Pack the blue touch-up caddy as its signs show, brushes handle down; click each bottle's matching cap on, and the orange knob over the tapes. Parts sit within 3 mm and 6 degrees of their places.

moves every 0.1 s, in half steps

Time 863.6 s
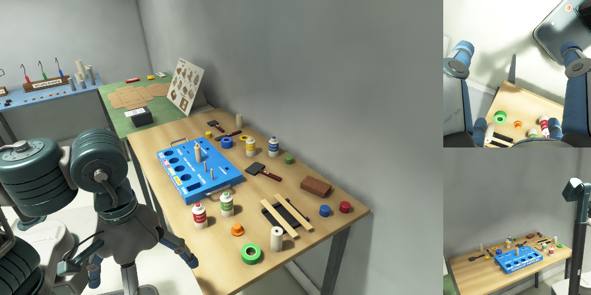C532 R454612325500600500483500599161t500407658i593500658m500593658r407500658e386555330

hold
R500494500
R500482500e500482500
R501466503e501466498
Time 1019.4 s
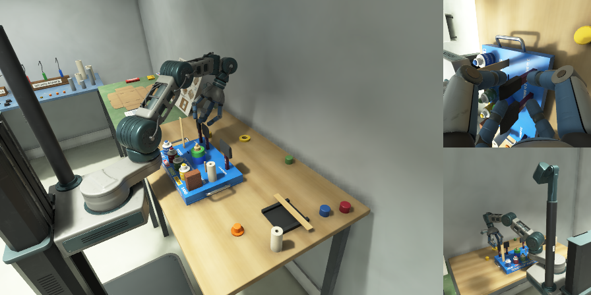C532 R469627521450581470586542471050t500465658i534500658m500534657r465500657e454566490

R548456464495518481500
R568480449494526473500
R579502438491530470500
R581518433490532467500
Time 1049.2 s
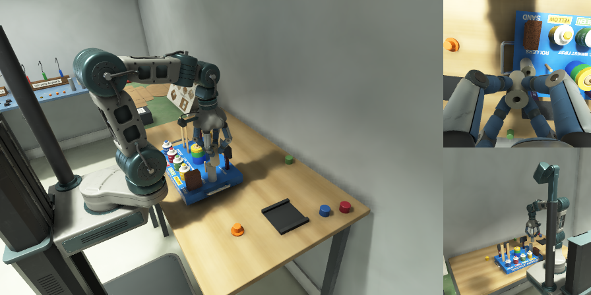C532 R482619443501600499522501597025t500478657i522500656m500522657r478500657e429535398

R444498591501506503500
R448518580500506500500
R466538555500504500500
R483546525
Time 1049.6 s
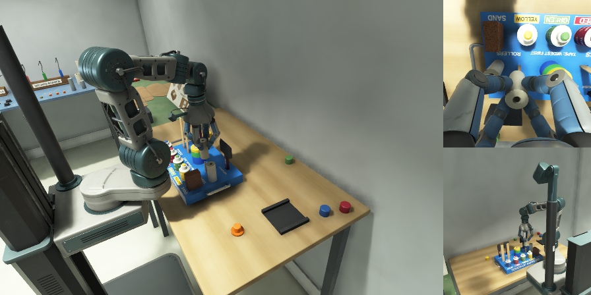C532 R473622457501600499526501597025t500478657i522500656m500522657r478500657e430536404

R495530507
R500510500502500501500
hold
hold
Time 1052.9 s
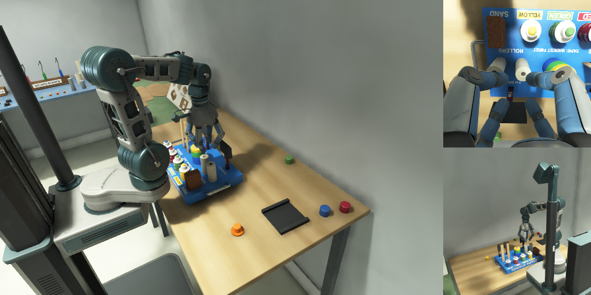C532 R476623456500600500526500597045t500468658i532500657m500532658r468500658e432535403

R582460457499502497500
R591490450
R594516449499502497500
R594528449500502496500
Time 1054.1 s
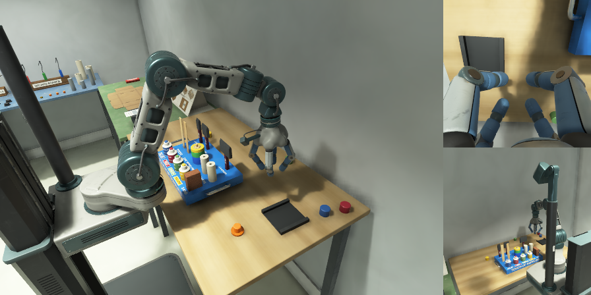C532 R534631425505600500528499596045t500468658i532500657m500532658r468500658e465543408

R593538451500502496500
R593538451501502494500
R590538452
R588540451500502496500
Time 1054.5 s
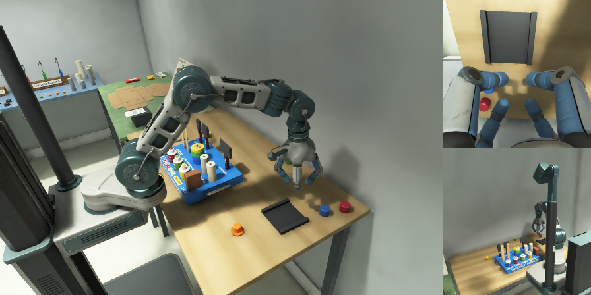C532 R554639414507600500530498596045t500468658i532500657m500532658r468500658e480554406

R587546455500502496500
R581550459
R561550470500500496500
R539546480
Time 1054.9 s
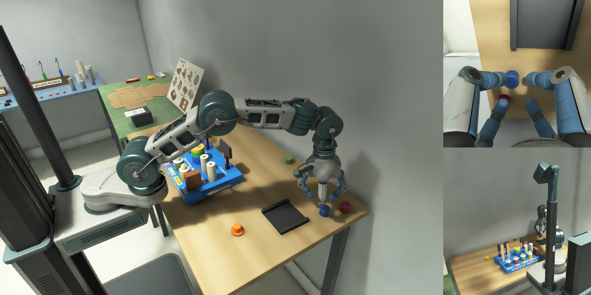C532 R570649406508600500530497595045t500468658i532500657m500532658r468500658e493570404

R518528493
hold
R501500498499500497500
hold
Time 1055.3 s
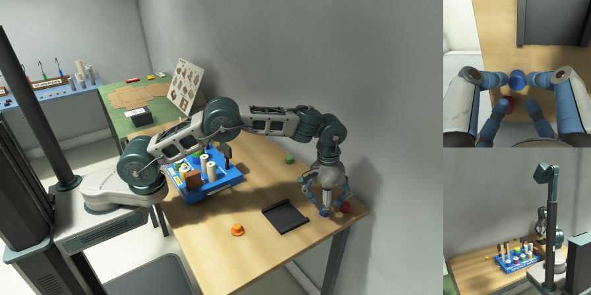C532 R572652405510600500530497595045t500468658i532500657m500532658r468500658e495573404

R500500500
hold
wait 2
R501498503
hold
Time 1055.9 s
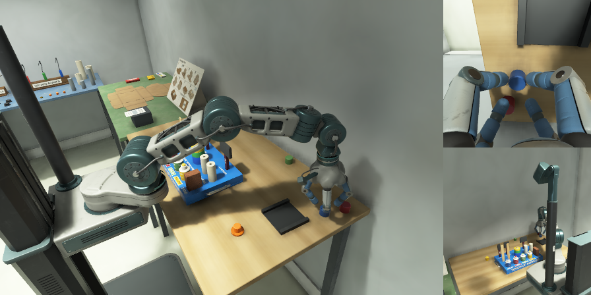C532 R572652405510599500530497595045t500468658i532500657m500532658r468500658e495573404

hold
hold
R501524498
R500546496
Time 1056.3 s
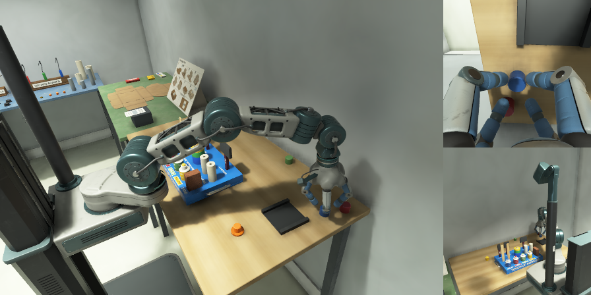C532 R572655405510599500530497595045t500468658i532500657m500532658r468500658e495574404

R500548496
R501534498
R500516500
R500506500
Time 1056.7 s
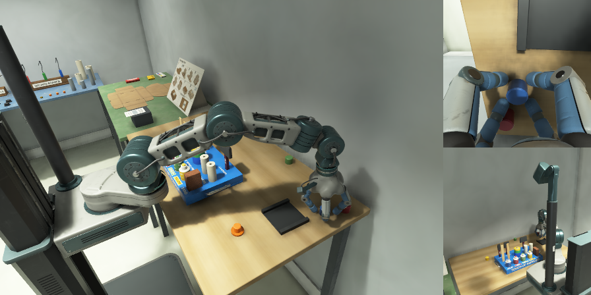C532 R572661404510600500530497595045t500468658i532500657m500532658r468500658e496577404

hold
Rt500506500i494500500m500493500r506500500
Rt500504499i497500499m500496499r504500499
Rt500510496i485500494m500484494r516500494
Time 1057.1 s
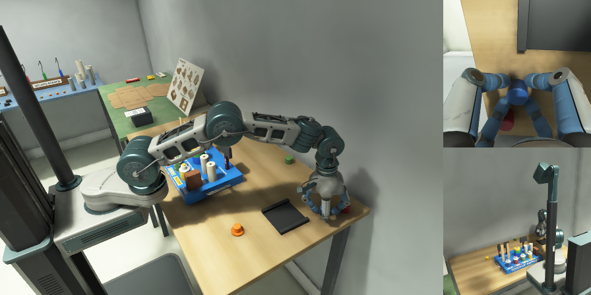C532 R572661404510599500530497595037t500472657i529500657m500528658r471500657e496577404

Rt500505500i496500500m500495500r505500500
Rt500502501
Rt500504498i492500497m500491496r508500496
Rt500513492i478500488m500477487r523500487
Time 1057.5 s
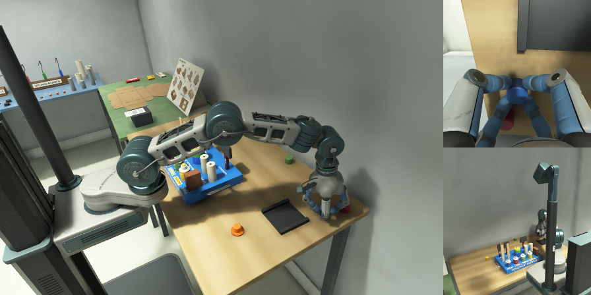C532 R572661404510599500530497595029t500476657i524500657m500523657r476500657e496576404

Rt500521488i468500480m500467479r532500479
R500498500t500519489m500469480r530500481
R500486500i470500481
R500474500t500518490
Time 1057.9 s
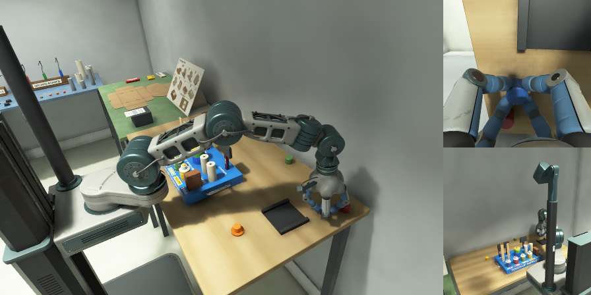C532 R572659404510599500530497595026t500477655i523500655m500522656r478500655e496576404

R500462500
R500456500
R500468500
hold
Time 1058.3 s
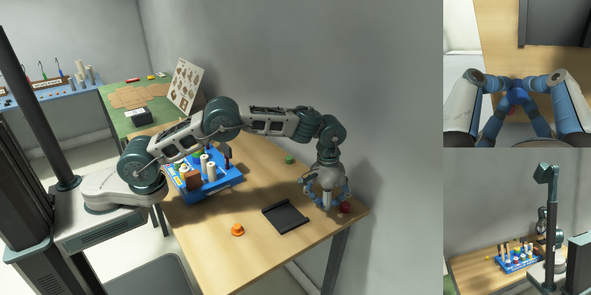C532 R572653404510599500530497595026t500477655i523500655m500522656r478500655e495573404

hold
hold
R498466504
R496432505
R485406509500496500500
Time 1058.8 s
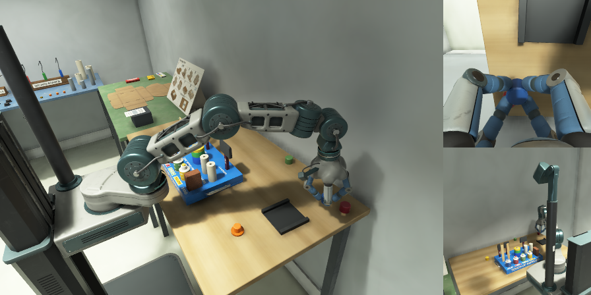C532 R572646405510599500530497595026t500477655i523500655m500522656r478500655e494571404

R476400516499492502500
R460402528499488502500e461446505
R444412539499484502500
R429428544499480502500
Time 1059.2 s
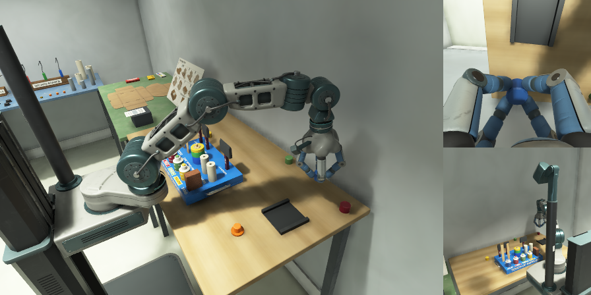C532 R564625410510599500522498597026t500477655i523500655m500522656r478500655e485559406

R419448552498476504500
R411470560498472504500
R406484562498472504500
R404490561500472504500
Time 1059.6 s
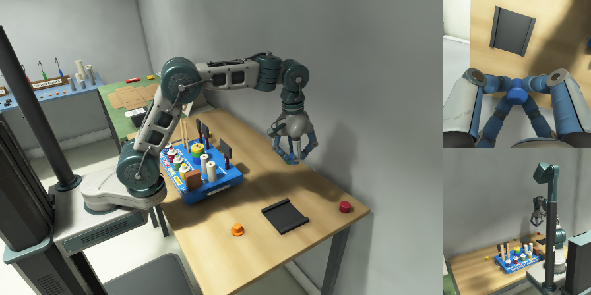C532 R546617422509600500503499600026t500477655i523500655m500522656r478500655e469546408

R404494561500472504500
R405496564500472504500
R405496564499470502500
R405496564499470502500
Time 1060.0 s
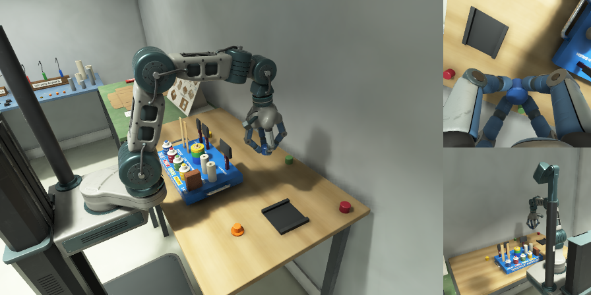C532 R526616435508600502483500598026t500477655i523500655m500522656r478500655e454539408

R403496563500472504500
R406496562500472504500e452490490
R406496562500472504500t500517492
R406494562501472503500
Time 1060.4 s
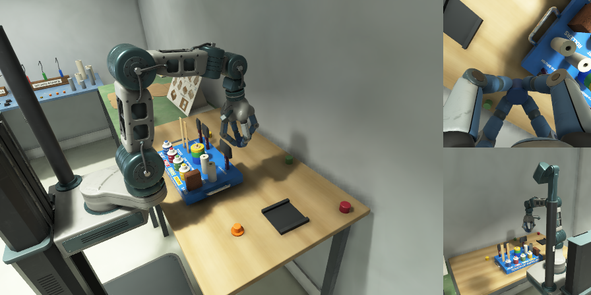C532 R505615448506600503463500593026t500477655i523500655m500522656r478500655e443536407

R405494564501470503500
R405496564499470502500
R406496562499472502500
R405496564500472504500
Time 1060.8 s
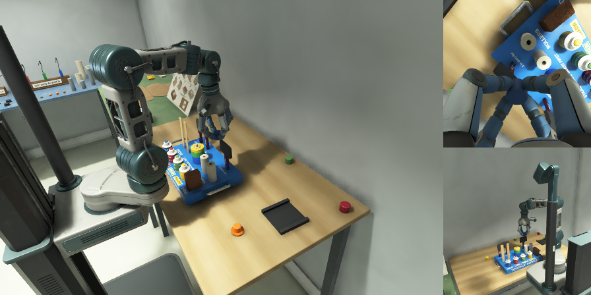C532 R485614461505600504444500583026t500477655i523500655m500521656r478500655e435535405

R405494564500472504500
R408494563501472503500
R406494562501470503500
R406496562501470503500
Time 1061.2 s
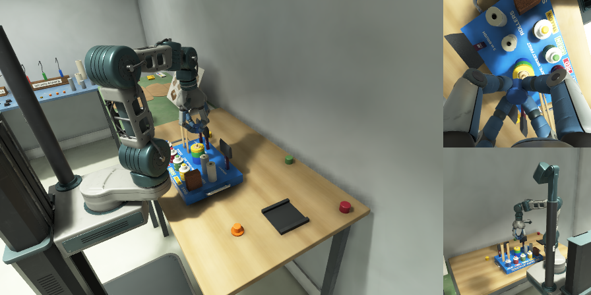C532 R465613475503600505428499569026t500477655i523500655m500521656r478500655e434535407

R406496562501472503500
R408500563502472501500
R408506563502472501500
R411522560501472503500
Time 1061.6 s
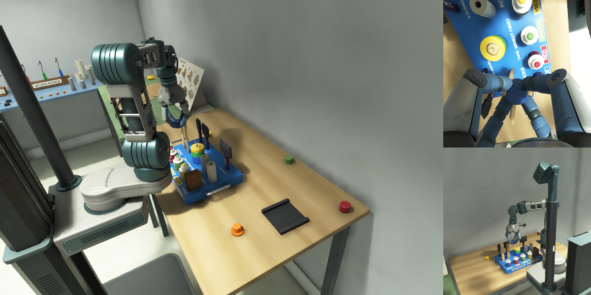C532 R447613486502600506416498555026t500477655i523500655m500521656r478500655e435535414

R417538556501474503500
R431562544502480501500
R449578533502486501500
R473576517502492501500
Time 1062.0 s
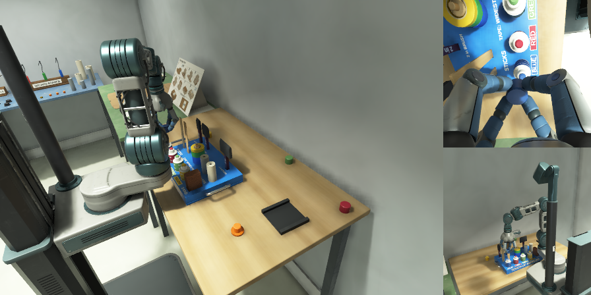C532 R431623497500600506408498540026t500477655i523500655m500521656r478500655e434535426

R491562507
R500534500
R501512498502500501500
hold
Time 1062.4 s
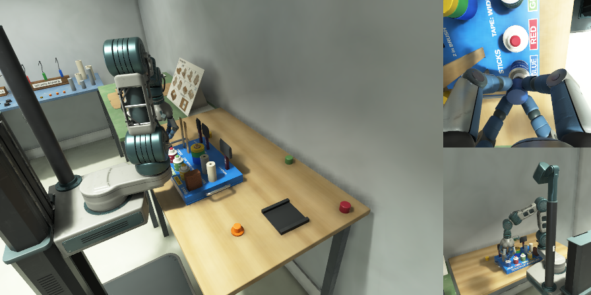C532 R428633499500600507407497538026t500477655i523500655m500521656r478500655e434535430

hold
Ri470499480m501469479r529499482
hold
R501500498t500526484i458499467m501458466r541499469
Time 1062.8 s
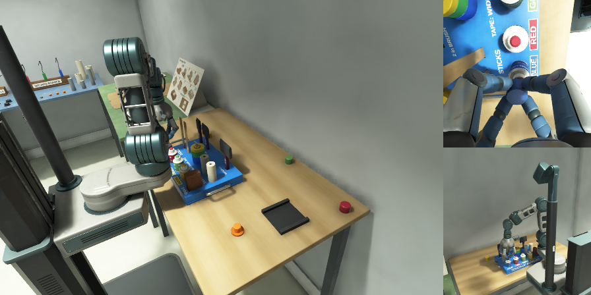C532 R428633498500600507407497538026t500477655i523500655m500521655r478500655e434535430

R500502496t500529482i456499464m501456463r544499465
R499506493i455499463m501455462r544499464
R498510495t500529482i455499462m501455461r544499464
R498514499i455499462m501455461r544499464
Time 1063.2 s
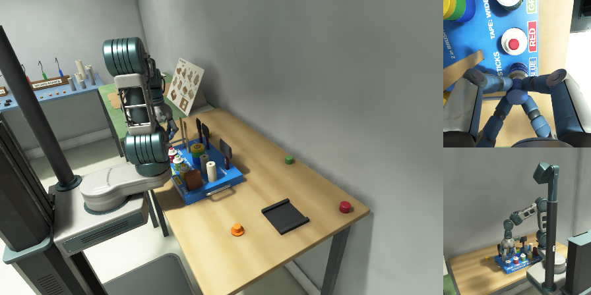C532 R428635497500600507407497538025t500477655i522500655m500521655r478500655e434535430

R500518500i455499462m501455461r544499464
R500518500i455499462m501455461r544499464
R500516500
R503518499
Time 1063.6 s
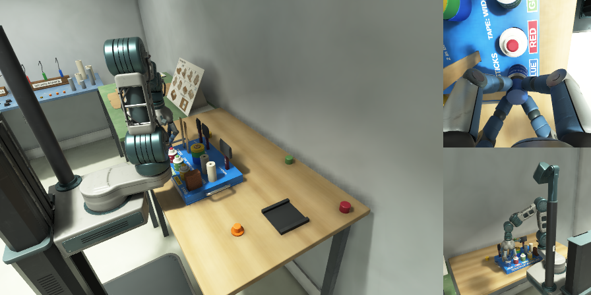C532 R428638498500600507407497538025t500477655i522500655m500521655r478500655e434535432

R502518501
R500520500
R501524498
R501528498t500530480i456500464m500456463r544500463
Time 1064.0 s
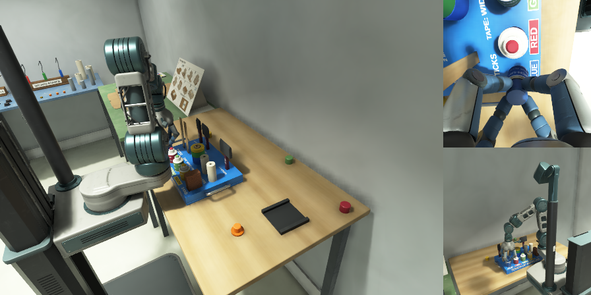C532 R428640498500600508407497538025t500477655i522500655m500521655r478500655e434535433

R501532498
R503528499
R503516499
R503506499
